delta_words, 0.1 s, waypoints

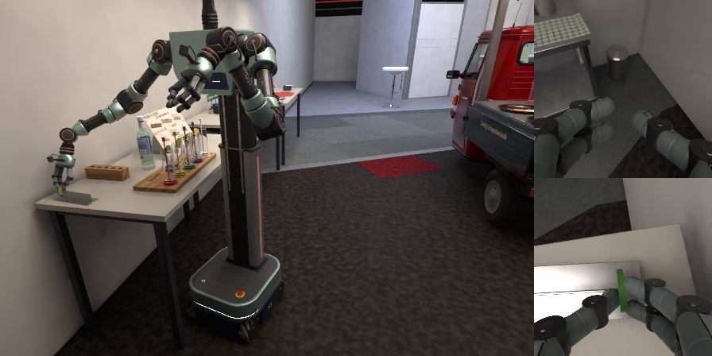R -961 573 1358, -14 90 -40, -94 0 33, 2, tips 0 -10 145, 12 8 147, -12 9 146. L -244 132 851, -50 64 -58, -76 0 65, 16, tips 0 17 145, 12 -16 147, -12 -16 147. Base. Camera 1430, -1 38 93, 100 2 0

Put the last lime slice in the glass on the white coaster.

R right 0 tipaway 1 close 2t500507498i500494498m500495498 L near 1 tipaway 0 close 1t500499500i500500500m500501500 B500500500
